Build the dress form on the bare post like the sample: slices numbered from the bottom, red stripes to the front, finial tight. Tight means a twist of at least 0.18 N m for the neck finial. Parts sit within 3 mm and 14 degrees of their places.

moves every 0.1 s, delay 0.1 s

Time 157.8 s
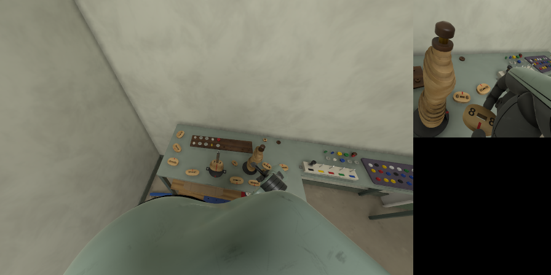C554 R574677318489597520584499554021t523528629i523584630m508554576r486552568e498667243 E460554

R452467513500481502500
R453468516500480502500
R452469518500480502500
R451471521500479501500
R450476524500478501500
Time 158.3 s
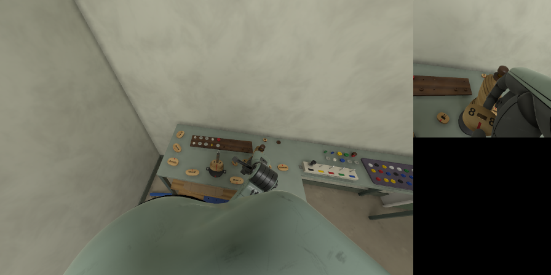C554 R547660326482597514560500580021t523528629i523584630m508554576r486552568e502666249 E460554

R450482526500477502500
R452490527500478502500
R456498526500479501500
R466503520500484501500
R477505514501490502500
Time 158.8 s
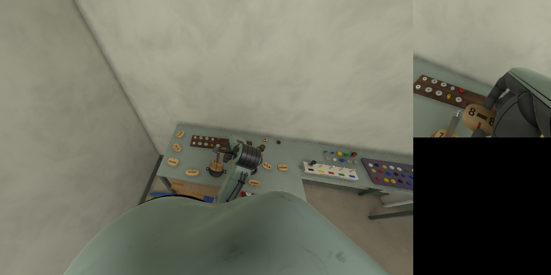C554 R522654339478597505524501597021t523528629i523584631m508554576r486552568e504665258 E460554

R489503508501494502500
R497501503t500504499
Ri500496498
Rt500502500i500498499m500500501r500500501
Rm500499503r500499503
